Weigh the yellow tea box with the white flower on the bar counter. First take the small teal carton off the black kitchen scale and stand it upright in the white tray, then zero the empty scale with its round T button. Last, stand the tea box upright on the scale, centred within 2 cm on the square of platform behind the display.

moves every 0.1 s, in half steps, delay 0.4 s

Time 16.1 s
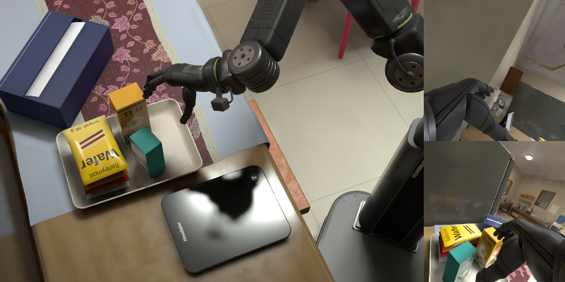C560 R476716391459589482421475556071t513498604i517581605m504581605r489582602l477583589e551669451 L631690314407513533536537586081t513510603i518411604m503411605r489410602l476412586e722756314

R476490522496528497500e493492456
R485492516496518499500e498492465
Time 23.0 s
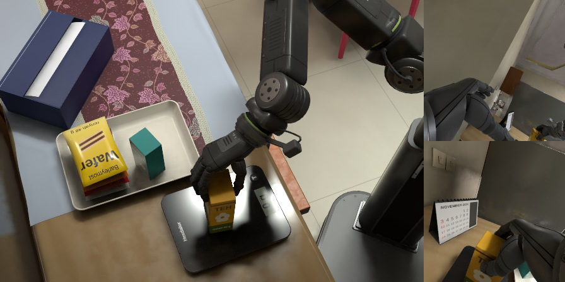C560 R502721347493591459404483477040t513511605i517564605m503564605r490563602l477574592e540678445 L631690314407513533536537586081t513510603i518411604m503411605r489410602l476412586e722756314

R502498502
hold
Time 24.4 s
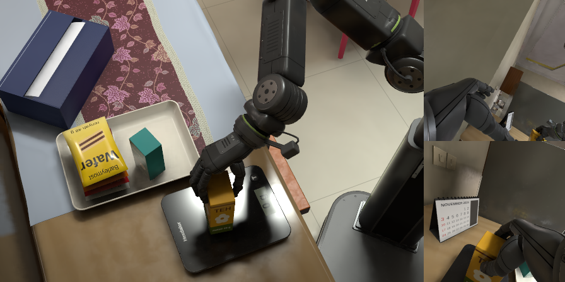C560 R501722347495591460404484477040t513511605i517564605m503564605r490563602l477574592e539679445 L631690314407513533536537586081t513510603i518411604m503411605r489410602l476412586e722756314

Rt500499500i500501500m500501500r500501500
Rt500499500i500501500m500502500r500502500
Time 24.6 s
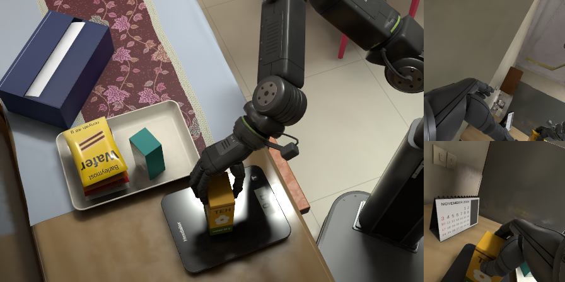C560 R501723347495591460404484477040t513511605i517564605m503564605r490563602l477574592e539680445 L631690314407513533536537586081t513510603i518411604m503411605r489410602l476412586e722756314

R504498503t500499500i500502500m500502500r500503500l500502499
Rt500498500i500502500m500503500r500503500l500503499
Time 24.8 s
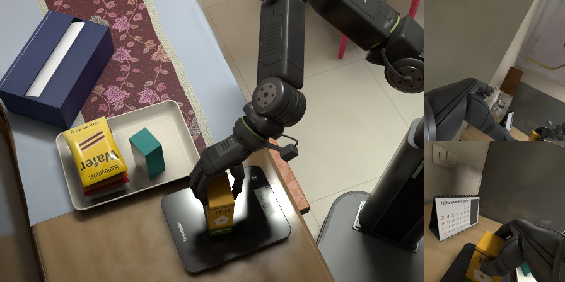C560 R501724347494591460404484477040t513511605i517564605m503564605r490563602l477574592e539680445 L631690314407513533536537586081t513510603i518411604m503411605r489410602l476412586e722756314

Rt500495500i500507500m500506500r500507500l500506498
Rt500490500i500511500m500511500r500512500l500509496
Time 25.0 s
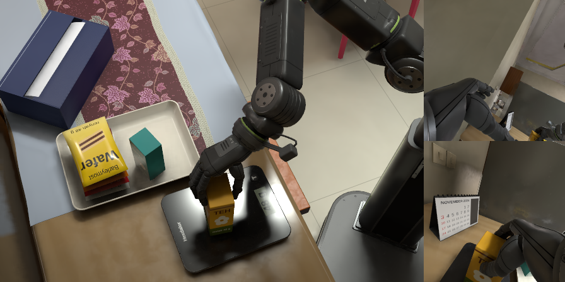C560 R501724347495591460404485477042t513510605i517565606m503564605r490564602l477574592e539680445 L631690314407513533536537586081t513510603i518411604m503411605r489410602l476412586e722756314

Ri500512500m500512500r500513500l500508496
Ri500507500
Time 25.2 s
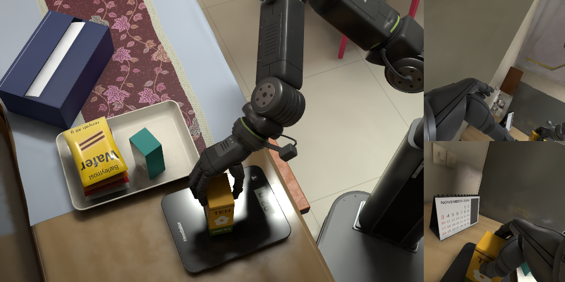C560 R501724347495591460404485477044t513509605i517566605m503565605r490565602l477574592e539680445 L631690314407513533536537586081t513510603i518411604m503411605r489410602l476412586e722756314

Rl500502499
Rr500501500
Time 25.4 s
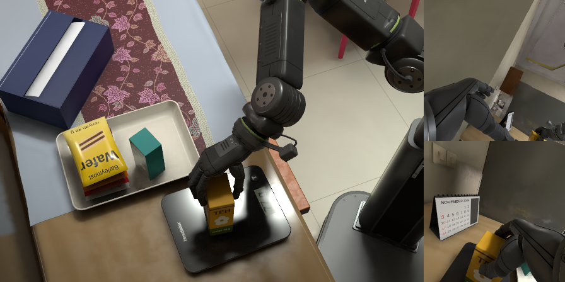C560 R501724347495591460404485477049t513507605i517569606m503568605r489568602l477578591e539680445 L631690314407513533536537586081t513510603i518411604m503411605r489410602l476412586e722756314

Rt500499500i500501500m500501500r500501500l499500500
R502490502m500501500l499499500
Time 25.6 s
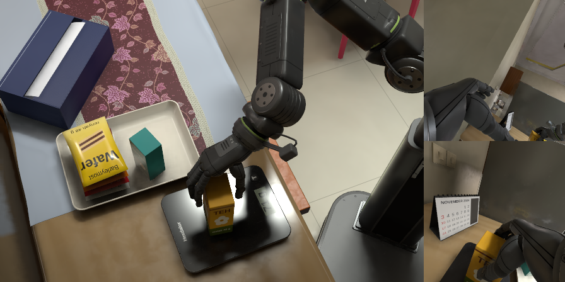C560 R501724347495591460404485477064t513500605i518577606m503576605r489577602l477582589e539680445 L631690314407513533536537586081t513510603i518411604m503411605r489410602l476412586e722756314

R504480503t500497500i500503500m500504500r500503500l500501500
R506462503t500496500i500504500r500504500l500503499
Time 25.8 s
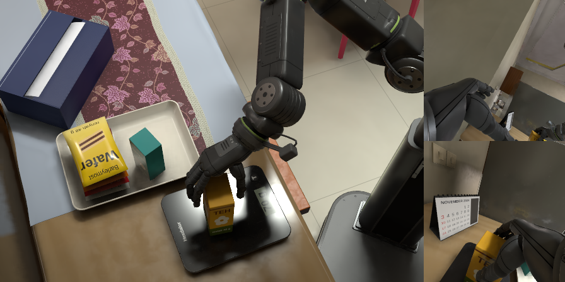C560 R501724347495591460404485477069t513498605i518580606m503580605r489581602l477583588e539680445 L631690314407513533536537586081t513510603i518411604m503411605r489410602l476412586e722756314

R509444508m500503500
R521428520t500494499i500506499m500506500r500506500l500505497
R538422537m500506500
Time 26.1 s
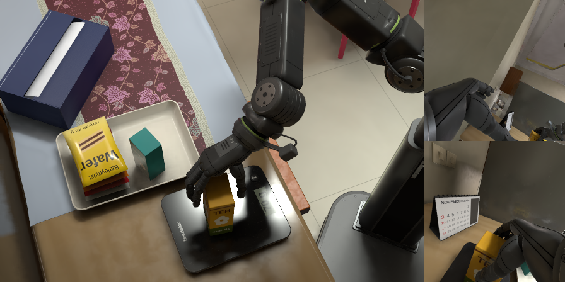C560 R501724347495591460404485477070t513498605i518581606m503581605r489581602l477582589e539680445 L631690314407513533536537586081t513510603i518411604m503411605r489410602l476412586e722756314

R559430558r500504500
R573446573
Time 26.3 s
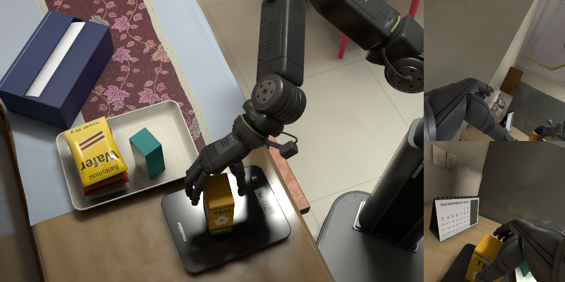C560 R501721347495591460404485477075t513495605i518584606m503583605r489584602l477583588e540679445 L631690314407513533536537586081t513510603i518411604m503411605r489410602l476412586e722756314

R578466578
R575482575
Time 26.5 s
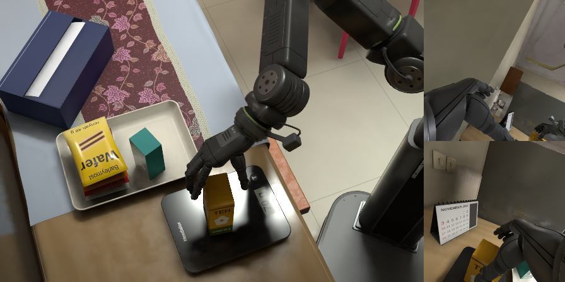C560 R502715348495591460404485477080t513493604i518586605m503585605r489586602l477584588e541677446 L631690314407513533536537586081t513510603i518411604m503411605r489410602l476412586e722756314

R564492563l499502499
R552498551
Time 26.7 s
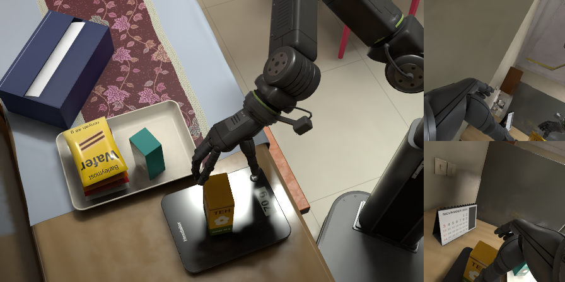C560 R507709352495591459404485477080t513490603i518587605m503589605r489590602l477585587e545676451 L631690314407513533536537586081t513510603i518411604m503411605r489410602l476412586e722756314

R537498536l499502499
R524498524
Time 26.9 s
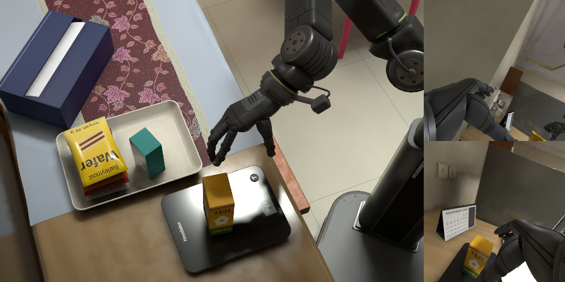C560 R512706357495591459404484477080t513490603i518587605m503590605r489590602l477586587e549677458 L631690314407513533536537586081t513510603i518411604m503411605r489410602l476412586e722756314

R514500514
hold
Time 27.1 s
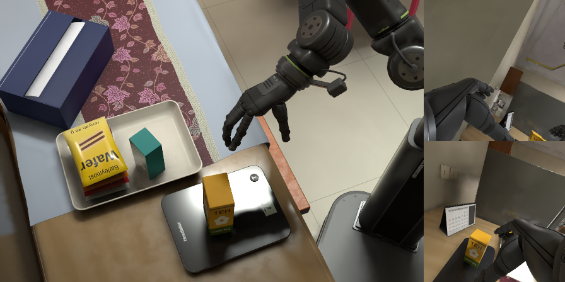C560 R518704364495591459404484477080t513489603i518587605m503590605r489590602l477586587e553678464 L631690315407513533536537586081t513510603i518411604m503411605r489410602l476412586e722756314

hold
hold
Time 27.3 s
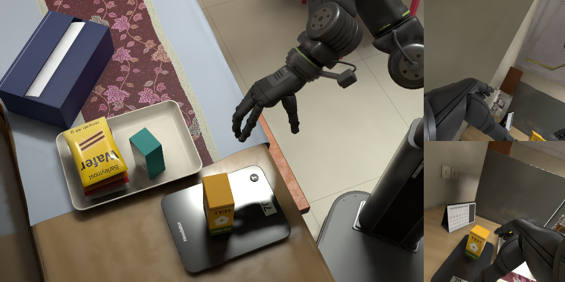C560 R523704368495591459404484477080t513489603i518587605m503590605r489590602l476587586e556679467 L631690314407513533536537586081t513510603i518411604m503411605r489410602l476412586e722756314

hold
hold
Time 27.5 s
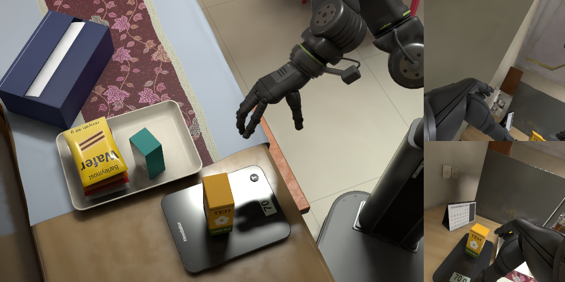C560 R525704370495591459404485477080t513489603i518587605m503590605r489590602l476588586e557680468 L631690314407513533536537586081t513510603i518411604m503411605r489410602l476412586e722756314

hold
hold
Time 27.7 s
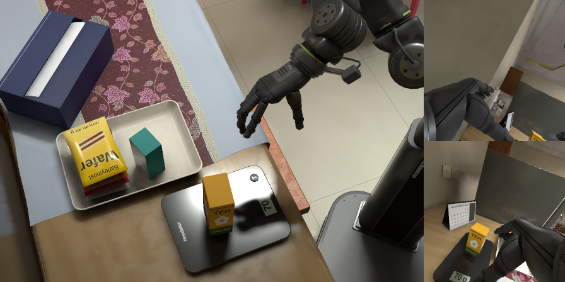C560 R525704370495591460404485477080t513489603i518587605m503590605r489590602l476588586e557680469 L631690314407513533536537586081t513510603i518411604m503411605r489410602l476412586e722756314

hold
hold
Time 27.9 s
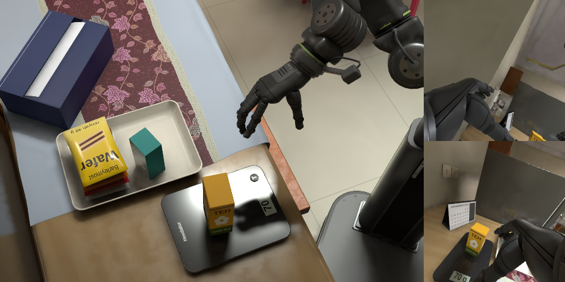C560 R525704370495591460404485477080t513489603i518587605m503590605r489590602l476588586e557680469 L631690314407513533536537586081t513510603i518411604m503411605r489410602l476412586e722756314

hold
hold
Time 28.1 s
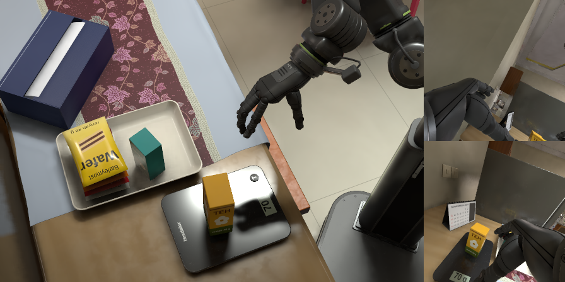C560 R525704370495591460404485477080t513489603i518587605m503590605r489590602l476588586e557680469 L631690314407513533536537586081t513510603i518411604m503411605r489410602l476412586e722756314

hold
hold
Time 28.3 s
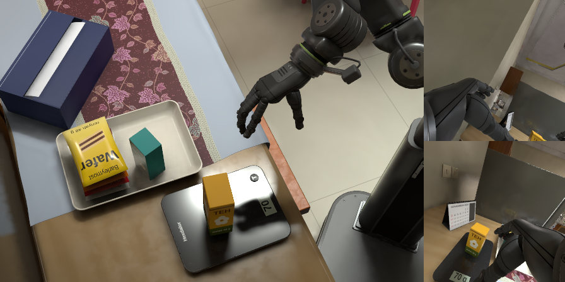C560 R525704370495591460404485477080t513489603i518587605m503590605r489590602l476588586e557680469 L631690314407513533536537586081t513510603i518411604m503411605r489410602l476412586e722756314

done
